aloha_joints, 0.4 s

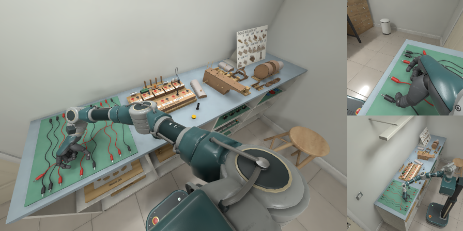R joints 70 -6 -85 40 120 -72 -41, 496 218 846, -54 4 -84, 7 100 0, 40, tips 15 8 120, 15 82 116, 6 43 75, -10 41 66, -21 39 60. Torso joints 682. Base. Head -36 52. Camera 116 -44 1396, 50 -36 -79, -58 -81 0
[1.219, -0.101, -1.478, 0.706, 2.100, -1.252, -0.710, 0.41, 0.015, 0.008, 0.120, 0.015, 0.082, 0.116, 0.006, 0.043, 0.075, -0.010, 0.041, 0.066, -0.021, 0.039, 0.060, 0.682, 0.000, 0.000, 0.000, -0.621, 0.900]

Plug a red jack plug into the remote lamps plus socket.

[1.201, -0.039, -1.507, 0.838, 2.089, -1.141, -0.612, 0.16, 0.017, 0.026, 0.107, 0.017, 0.066, 0.108, 0.006, 0.043, 0.074, -0.010, 0.041, 0.065, -0.022, 0.039, 0.059, 0.682, 0.000, 0.000, 0.000, -0.622, 0.902]
